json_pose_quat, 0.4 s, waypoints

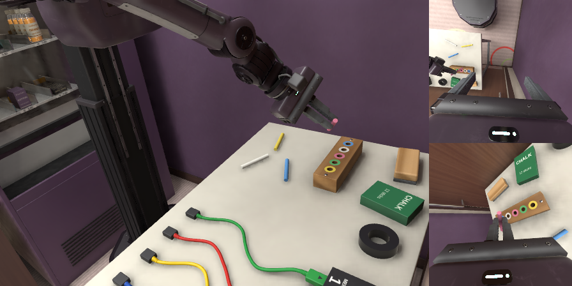R 611 68 119, 58 41 -71, -21 -76 -62, 8. L 493 348 391, 0 0 -100, 0 100 0, 110. Camera 839 -546 466, -59 64 -50, 78 60 -15
{"right": {"position": [0.611, 0.068, 0.119], "rotation": [0.286, -0.902, 0.198, -0.256], "gripper": 0.008}, "left": {"position": [0.493, 0.348, 0.391], "rotation": [0.001, 0.000, -1.000, 0.001], "gripper": 0.110}}

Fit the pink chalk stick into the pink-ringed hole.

{"right": {"position": [0.623, 0.063, 0.123], "rotation": [0.277, -0.906, 0.062, -0.315], "gripper": 0.000}, "left": {"position": [0.492, 0.347, 0.391], "rotation": [0.001, -0.001, -1.000, 0.000]}}
